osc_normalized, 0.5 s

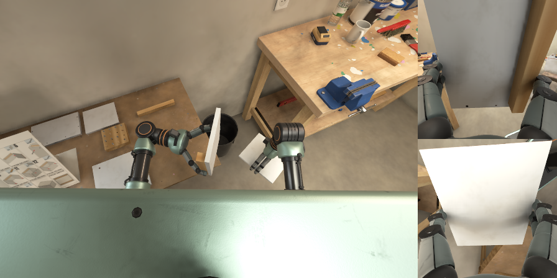R 365 -242 118, 3 0 -100, -74 67 -2, 126, tips 0 -81 142, 12 81 142, -12 81 143. L 328 -6 288, -27 -96 5, -96 26 -11, 126, tips 0 82 140, 12 -81 142, -12 -81 142. Base. Camera 113 0 830, 42 0 -91, 1 -100 0

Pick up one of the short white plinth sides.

[0.000, 0.003, 0.002, 0.000, 0.000, 0.000, -1.00, 0.000, 0.000, 0.000, 0.000, 0.000, 0.000, 0.000, 0.000, 0.000, 0.003, 0.000, -0.001, 0.000, 0.000, 0.000, -1.00, 0.000, 0.000, 0.000, 0.000, 0.000, 0.000, 0.000, 0.000, 0.000, 0.000, -0.005, -0.050]
